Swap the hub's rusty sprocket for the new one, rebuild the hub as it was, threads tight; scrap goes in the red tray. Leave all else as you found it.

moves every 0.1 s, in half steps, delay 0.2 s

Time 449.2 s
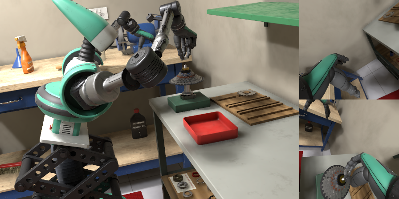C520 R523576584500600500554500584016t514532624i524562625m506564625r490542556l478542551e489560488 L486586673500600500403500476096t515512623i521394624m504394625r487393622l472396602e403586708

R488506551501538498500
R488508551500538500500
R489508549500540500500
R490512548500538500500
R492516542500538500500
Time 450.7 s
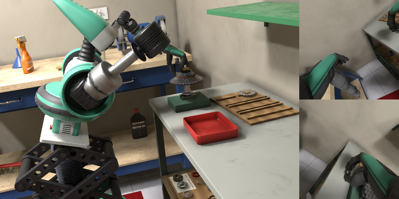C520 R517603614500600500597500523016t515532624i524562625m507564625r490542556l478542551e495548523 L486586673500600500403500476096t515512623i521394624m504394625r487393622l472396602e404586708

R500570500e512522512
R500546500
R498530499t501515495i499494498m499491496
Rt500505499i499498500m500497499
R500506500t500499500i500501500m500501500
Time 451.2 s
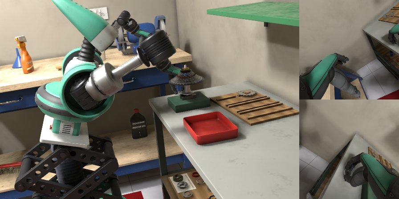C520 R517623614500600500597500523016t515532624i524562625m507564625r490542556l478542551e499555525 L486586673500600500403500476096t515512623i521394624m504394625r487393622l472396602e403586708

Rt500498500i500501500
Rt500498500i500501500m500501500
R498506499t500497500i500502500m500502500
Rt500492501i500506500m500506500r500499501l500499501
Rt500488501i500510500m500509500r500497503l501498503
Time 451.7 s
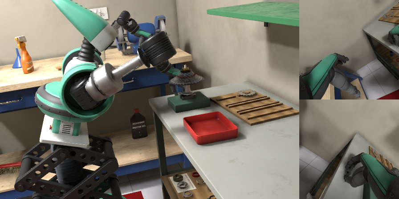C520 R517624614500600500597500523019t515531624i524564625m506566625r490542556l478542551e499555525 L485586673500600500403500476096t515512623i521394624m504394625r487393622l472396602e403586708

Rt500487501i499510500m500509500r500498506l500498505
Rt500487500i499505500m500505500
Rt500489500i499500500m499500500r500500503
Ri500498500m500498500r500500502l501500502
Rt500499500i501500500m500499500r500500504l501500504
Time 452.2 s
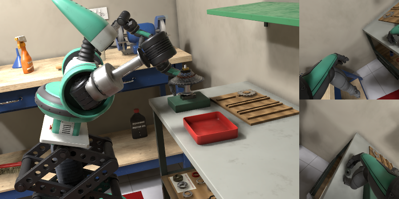C520 R517624614500600500597500523037t515522624i524575625m506576625r490540561l478539555e499555525 L486586673500600500403500476096t515512623i521394624m504394625r487393622l472396602e403586708

Rt501511499i500496499m500497499r500500503l501500502
Rt501520497i499492499m500494498r500501499l500501499
Rt502525495i499490498m500491498r500500497l501500497
Rt501519495i499492498m500492498r500500497l501500497
Rt499488503i501504501m500503502r500500502l500499503
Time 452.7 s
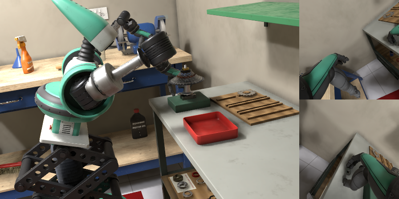C520 R517625614500600500597500523032t515524623i523571625m506572624r490540565l479539558e499555525 L485586673500600500403500476096t515512623i521394624m504394625r487393622l472396602e403586708

Rt498483503i501506501m500504502l500499502
Rt498482503i501507502m500505502
Rt499486501m500504501r500500502l500500501
R501502498t500488501i500502500m500505501
R499486497t500485500i500508500m500511501
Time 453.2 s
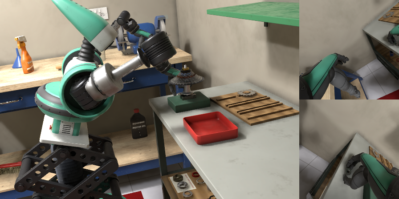C520 R517624614500600500597500523033t515524624i524573625m506572625r490540565l479539558e499555525 L485586673500600500403500476096t515512623i521394624m504394625r487393622l472396602e403586708

R500464500500502500500t500486499i500511499m500513500
R500436500500510500500t500496500i500507500m500507500
R498414499500516500500t500504500i500502500m500500499e479462504
R498396499500520500500i500499500e472452509
R498388499500522500500t500505500e471454513
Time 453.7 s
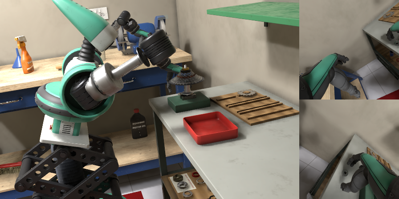C520 R517618614500600500598500520063t515505624i524583625m506585626r490540566l478539559e498553525 L486586673500600500403500476096t515512623i521394624m504394625r487393622l472396602e403586708

R500384496499526502500i500499500m500499500e470456515
R501386487499526502500e470458512
R507400465500530500500e472464497
R512420440498534499500e476470479
R517448412498538499500e483482455
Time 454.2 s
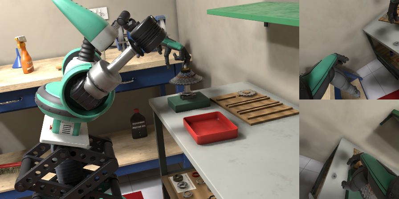C520 R517589613500600500600500499054t515512624i524582625m506582625r490540566l478539559e491542527 L486586673500600500403500476096t515512623i521394624m504394625r487393622l472396602e404586708

R519470397500538500500e486490441
R522488388499538502500e490500431
R523498390499534502500e489504433
R518516415497526501500
R509536445497518501500
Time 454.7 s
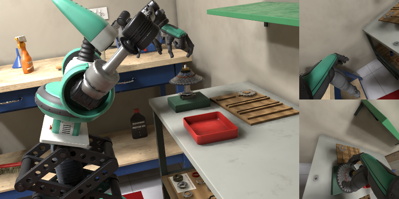C520 R521575591500600500595500468054t515512624i524581625m506582625r490540566l478539559e486538515 L486586673500600500403500476096t515512623i521394624m504394625r487393622l472396602e403586708

R504548474
R501550491
R500534500
hold
hold
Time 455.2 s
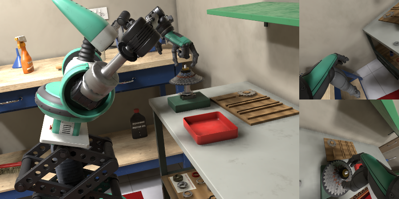C520 R524583578499600499589500455054t515512624i524581625m506582625r490540566l478539559e486541506 L486586673500600500403500476096t515512623i521394624m504394625r487393622l472396602e403586708

hold
R498514496501502498500t501503500i500498500m500498500
R495524492499502497500t501512499i499494500m500494499r500500498l501501499
Rt500504500i500495500m500495500r499500500l501500500
Rt500504500i500495500m500495500r500500501
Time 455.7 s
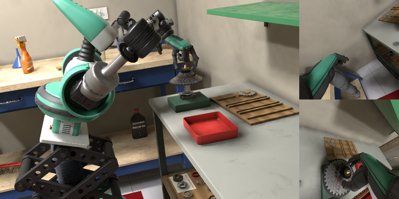C520 R523586578500600499589500455052t515514624i524580625m506581625r490540566l478539559e487542506 L486586673500600500403500476096t515512623i521394624m504394625r487393622l472396602e403586708

R500502500t500502500i500495500m500496500r500500501l500500501
Rt500503500i500495500m500495500
Rt500503500i500501500m500495500
Rt500499500i500499500m500499500
Rt501513497i499492498m500494498r500500498l500500499
Rt502526493i499485497m500488496r500500497l501500497
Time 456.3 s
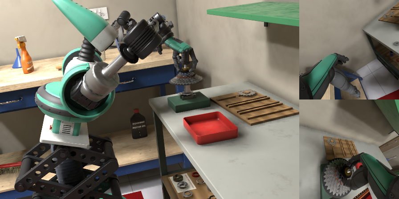C520 R523588577500600499589499454039t515520624i524575626m506574625r490540566l479539560e487543505 L486586673500600500403500476096t515512623i521394624m504394625r487393622l472396602e404586708

Rt503534489i498481496m499483494
R498502499500492500500i498482496r500500497l501501497
R500502500500454500500i498481495m499481493r500500497l501500497e492512458
R501502498501412503500m500481493
R503502499501386503500t500533488r500500497l500500498e496568405
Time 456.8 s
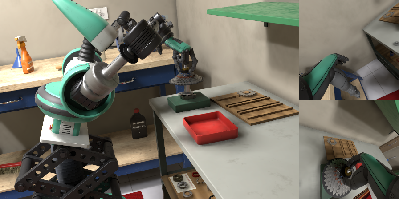C520 R523588577501600499590499456035t516523624i523574625m505574625r490540563l479539557e487543505 L486586673500600500403500476096t515512623i521394624m504394625r487393622l472396602e403586708

R503502499502380501500t496533488m501483494l500500498
R503502499502380501500t490532488r500501497l500500498
R503502499502378501500t486532488i499483496m502482493l500501498
R504502498502378501500t484532488i499482495r500501498
R505502496502386501500t495524493i499487497m501486495e506542485
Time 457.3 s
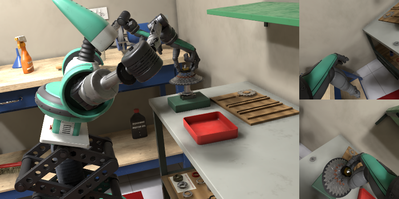C520 R524588578500600499591501542033t528524624i523573625m504573626r490540559l479540553e486557485 L486587673500600500403500476096t515512623i521394624m504394625r487393622l472396602e403586708

R506502497502426501500t501509498i498497499m501493498r500500501l500499500
R503502499502468501500t507500500i498500500m501499500l500499501
R500502500t504499500i498501500m501500500
Rt503499500m500501500
Rt501498500i499502500m500502500
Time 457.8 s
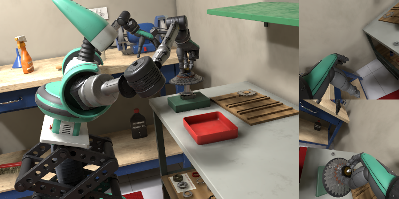C520 R524588578500600499538501593036t524522624i524574625m504574626r490541558l478540552e487566481 L486586673500600500403500476096t515512623i521394624m504394625r487393622l472396602e403586708

Rt499493500i500505500m500506500r500499501l501500501
Rt494493500i500507500m501505500r500500503l501499502
Rt492495500i501505500r500500504l500499505
Rt492498500i501500500m502501499r500500504l500500504
Rt494499500r500500504
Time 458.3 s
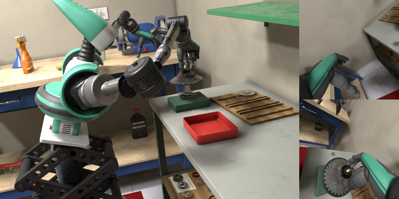C520 R525588577500600499537501593047t525517624i523580625m504579626r490540560l479539554e487566481 L486586673500600500403500476096t515512623i521394624m504394625r487393622l472396602e403586708

Rl501500502
Ri500499500l500500502
Rt499500500r500500501
hold
R503502502t499501500i500498500m500498500
R523502509t500507500i500496500m500497500
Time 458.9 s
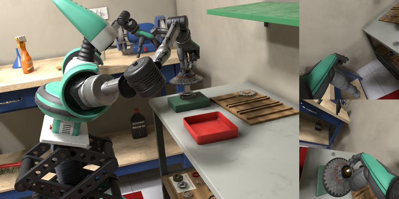C520 R525588577500600499537501593050t516515624i524580626m506580625r491540565l478539559e487566481 L486586673500600500403500476096t515512623i521394624m504394625r487393622l472396602e403586708

R542500520503500499500t500501500i500499500m500498500
R543502537
R528502554i500501500
R498502559t500504500e518478541
R469500556t503510500e509478528
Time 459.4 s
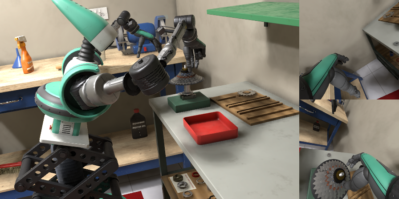C520 R532588582500600500537500593052t514510624i524578626m506577625r491540566l478539559e490566486 L486586673500600500403500476096t515512623i521394624m504394625r487393622l472396602e403586708

R445500535t508510500
R431500510t516513501
R434498482t524515503
R448500455t525501503
R489502436t519490503
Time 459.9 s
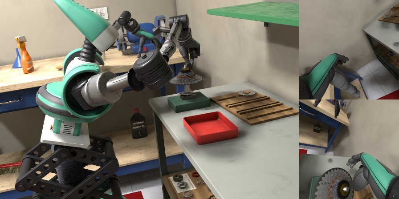C520 R525588590501600501536499593033t500529620i524578626m506577625r491540566l478539559e492563490 L487587673499600500403499476096t515512623i521394624m504394625r487393622l472396602e404586708

R528506440t512487502
R553504469t505489501
R559502498t498491501e510492518
R550502530t494495501e521486536
R532502552t492502501
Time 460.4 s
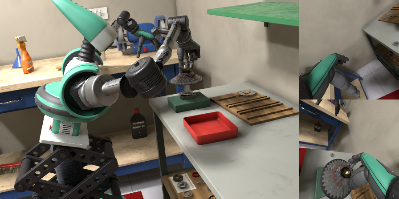C520 R527587579500600500537500593049t530514624i524578626m506577625r491540566l478539559e488567483 L485586673500600500403500476096t515512623i521394624m504394625r487393622l472396602e403586708

R501504561t493510500
R472504560t497518500
R444504539t505520500
R428502511t514517501
R435502476t516506501
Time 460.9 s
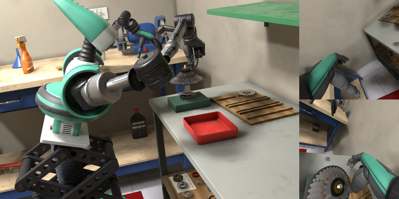C520 R531587589500600500537500593051t502511623i524578626m506577625r491540566l478539559e493564491 L486587673500600500403500476096t515512623i521394624m504394625r487393622l472396602e404586708

R462502447t512497501e468504448
R498502436t503494501
R523502442t498491501
R523504465t495492501
Rt493494500
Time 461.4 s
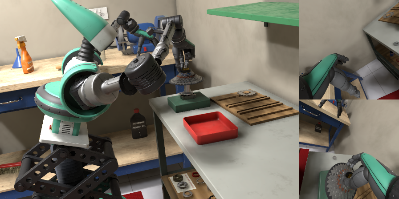C520 R521587581501600501537499593041t522522624i524578626m506577625r491540566l478539559e488565483 L485586673500600500403500476096t515512623i521394624m504394625r487393622l472396602e403586708

Rt497497500
Rt498500500
R503502499
R526502506500504500500
R551502516498508499500
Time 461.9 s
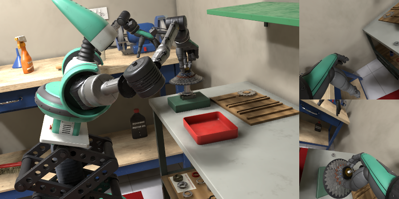C520 R524587578500600500537500593047t515515624i524578626m506577625r491540566l478539559e486566481 L485586673500600500403500476096t515512623i521394624m504394625r487393622l472396602e403586708

R550502534498510499500
R532502552501510498500t501502500
R500500558501510498500e516476540
R471500553500512500500t504506500
R445500530500512500500t507505500
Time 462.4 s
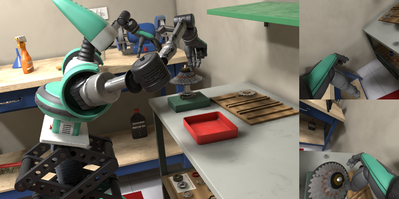C520 R533587585501600500544500590050t511512624i524578626m506577625r491540566l478539559e491565488 L486586673500600500403500476096t515512623i521394624m504394625r487393622l472396602e403586707

R433502502501512498500t511500501
R446502466501512498500t509495501
R471502443500512500500t505493501
R504500438502512501500t500495500
R533502448500510500500t496496500e481510470
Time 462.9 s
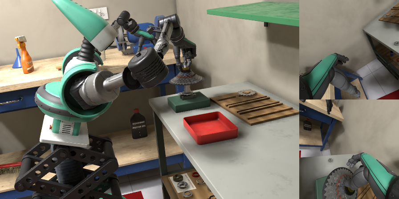C520 R522587587501600500552500585043t519520624i524578626m506577625r491540566l478539559e490562488 L485586673500600500403500476096t515512623i521394624m504394625r487393622l472396602e403586708

R553502473499510502500t496498500e496498495
R560502501499510502500t495501500
R548500533500510500500
R529504552501510498500t497506500
R498502559501512498500t500507500
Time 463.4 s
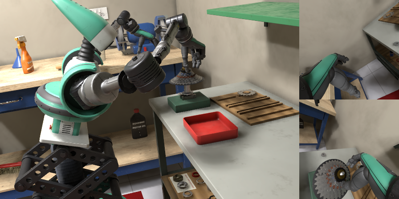C520 R532587579500600500560500580051t515511625i524578626m506577625r491540566l478539559e487563483 L485586673500600500403500476096t515512623i521394624m504394625r487393622l472396602e403585707

R468502551500512500500t504507500
R444502527500510500500t508504500
R436502499500510500500t510498501e483484485
R449502465500512500500t508493501
R471502443500512500500t504490501
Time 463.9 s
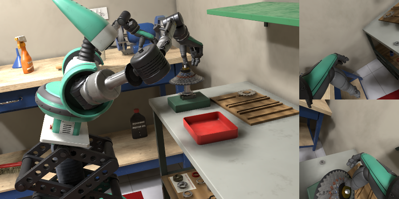C520 R528587590501600500567500574037t513525623i524578626m506577625r491540566l478539559e491560491 L486587674500600500403500476096t515512623i521394624m504394625r487393622l472396602e403585708

R504502438500512500500t500489501
R533502445500512500500t496490501
R554502472500510500500t494494501
R560502501500510500500t493499500
R548502533500510500500t495502500e522482541
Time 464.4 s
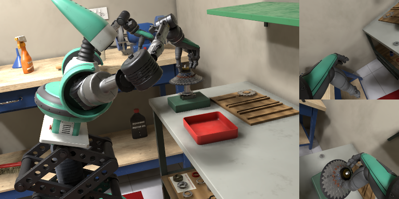C520 R527587577501600500575499566051t520511625i524578626m506577625r491540566l478539559e485561482 L485586673500600500403500476096t515512623i521394624m504394625r487393622l472396602e403586708

R527502553498510499500t497506500e523474551
R494502557498510499500t501508500e517474545
R463502550500512500500t506508500e508476533
R440502527503512499500t512505501
R432502497501512498500t513496501
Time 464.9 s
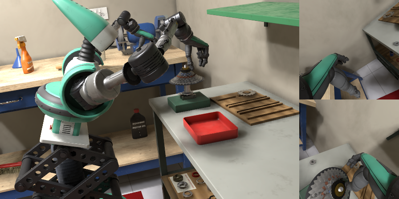C520 R535587586501600499580500560045t503517623i524578626m506577625r491540566l478539559e490558491 L486587673500600500403500476096t515512623i521394624m504394625r487393622l472396602e403586707

R448502462500512500500t509491501
R473502440500512500500t504489501
R507502437500512500500t501492501
R535502449500510500500t498494501
R554500479499510502500t496499500e500500500
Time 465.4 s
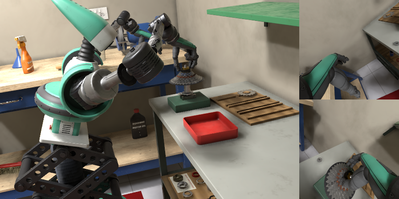C520 R524587581501600500586499551046t521516624i524578626m506577625r491540566l478539559e487557487 L485586673500600500403500476096t515512623i521394624m504394625r487393622l472396602e403586708

R560502505500510500500t495503500e511486525
R545502534500510500500t495506499e521482543
R524502554500512500500t499510500
R490502559500512500500t503510500
R462500552501512498500t509507500
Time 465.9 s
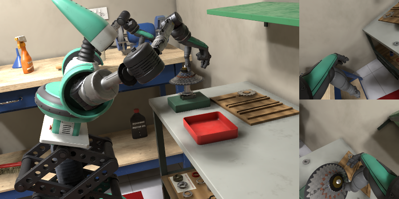C520 R536587579500600500590500543052t509511624i524578626m506577625r491540566l478539559e487557487 L486586673500600500403500476096t515512623i521394624m504394625r487393622l472396602e404586708

R440502523501510498500t508498501
R436502490501510498500t505494501
R453502458500512500500t502493501e476496465
R473502444500510500500t500494500e473502456
R487502460500506500500t498496500
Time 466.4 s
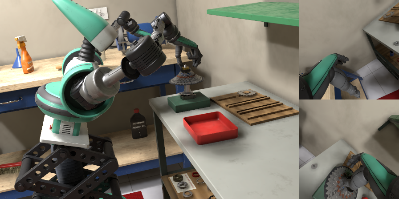C520 R526587585501600500594499535042t518520624i524578626m506577625r491540566l478539559e489554493 L485586673500600500403500476096t515512623i521394624m504394625r487393622l472396602e404586708

R496502484
Rt498500500
Rt498501500
hold
R497502498499500502500
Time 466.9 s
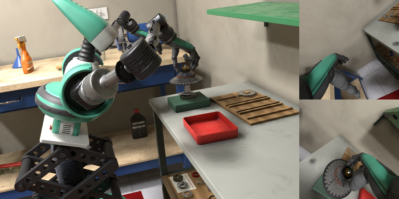C520 R524587578502600500595498531047t516515624i524578626m506577625r491540566l478539559e485554487 L486586673500600500403500476096t515512623i521394624m504394625r487393622l472396602e404586708

Rt500503500i500497500m500498500
Rt500505500i500495500m500495500
Ri500495500
Rt500504500i500495500m500496500
Rt500504500i500494500m500500501
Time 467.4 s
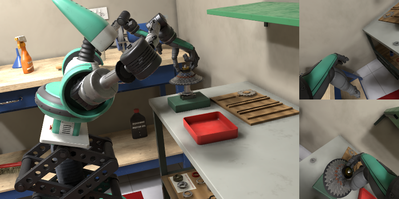C520 R523587578501600500595499531040t515519624i524574626m506574625r491540566l478539559e485554487 L486586673500600500403500476096t515512623i521394624m504394625r487393622l472396602e404586708

Rt500503500i500498500m500499500
Rt500511498i499495499m500495498r499500498l501500498
Rt501518496i498491498m500491497r500500497
R498502499498492499500t501514497i499492498m500493498l501501497
R498502499497454501500t501515497i499491498m500492498r500500497
R499502497499412502500r500500497l501500498
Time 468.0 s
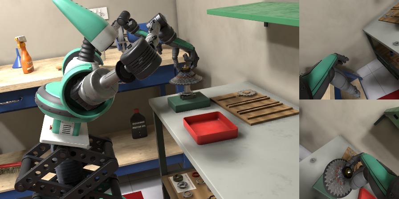C520 R523587578501600500595499531035t515522624i524572626m506573625r490540564l479539558e485554487 L486586673500600500403500476096t515512623i521394624m504394625r487393622l472396602e404586708

R500502496501388503500t501517496i499490498m499491498l500500498e498552464
R500502496502390501500t502519495i499489497m499490497r500500497l500500498
R501494498503428499500t502521494i498488497m499489497l500500498
R500486500502470501500r500501497l500501498
R500472500500494500500m500489497l500501498
